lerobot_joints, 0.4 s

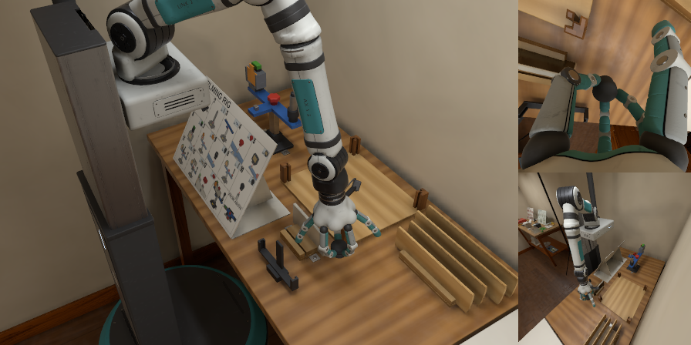R joints 58 56 108 2 6 63, 323 -427 98, 9 -14 -99, -55 -83 7, 32, tips 0 -24 146, 95 -31 142, 15 20 146, -14 20 146, -97 -31 141. Torso joints 876. Base. Camera -225 -1072 1024, 36 68 -64, 87 -49 -4
{"j1.pos": 58.4, "j2.pos": 56.4, "j3.pos": 108.4, "j4.pos": 2.1, "j5.pos": 5.7, "j6.pos": 62.6, "grip.pos": 21, "thumb_x.pos": 0.0, "thumb_y.pos": -23.6, "thumb_z.pos": 145.5, "index_x.pos": 94.7, "index_y.pos": -30.9, "index_z.pos": 142.5, "middle_x.pos": 14.7, "middle_y.pos": 19.9, "middle_z.pos": 146.0, "ring_x.pos": -14.2, "ring_y.pos": 19.8, "ring_z.pos": 145.6, "little_x.pos": -96.6, "little_y.pos": -31.3, "little_z.pos": 141.4, "t1.pos": 876.0, "forward.pos": 0.0, "left.pos": 0.0, "turn_left.pos": 0.0}

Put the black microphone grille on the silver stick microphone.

{"j1.pos": 51.1, "j2.pos": 48.5, "j3.pos": 125.4, "j4.pos": -0.6, "j5.pos": -19.2, "j6.pos": 60.2, "grip.pos": 11, "thumb_x.pos": 0.0, "thumb_y.pos": -1.1, "thumb_z.pos": 132.0, "index_x.pos": 89.4, "index_y.pos": -29.5, "index_z.pos": 145.3, "middle_x.pos": 1.2, "middle_y.pos": 2.4, "middle_z.pos": 134.0, "ring_x.pos": -2.2, "ring_y.pos": 2.8, "ring_z.pos": 134.6, "little_x.pos": -90.0, "little_y.pos": -29.2, "little_z.pos": 145.1, "t1.pos": 876.0, "forward.pos": 0.1, "left.pos": 0.0, "turn_left.pos": 0.0}
